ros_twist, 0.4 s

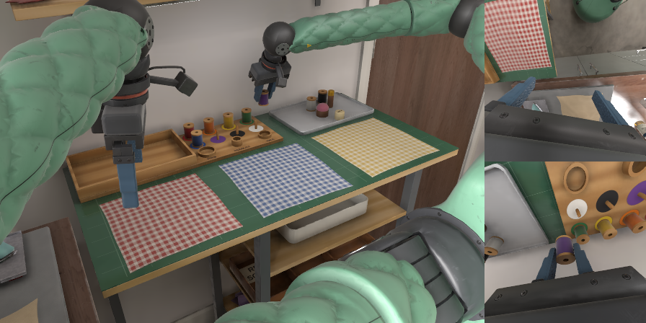R 843 -44 103, 42 -1 -91, 2 100 0, 31. L 378 470 253, 3 8 -100, -94 34 0, 110. Base. Camera -142 564 574, 75 -40 -52, -49 -87 -4

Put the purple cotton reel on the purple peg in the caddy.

right_twist: {linear: {x: -0.025, y: 0.211, z: 0.001}, angular: {x: 0.00, y: 0.00, z: 0.00}}
right_gripper: {position: 0.028}
left_twist: {linear: {x: 0.000, y: 0.000, z: 0.000}, angular: {x: 0.00, y: 0.00, z: 0.00}}
left_gripper: {position: 0.110}
cmd_vel: {linear: {x: 0.000, y: 0.000}, angular: {z: 0.000}}
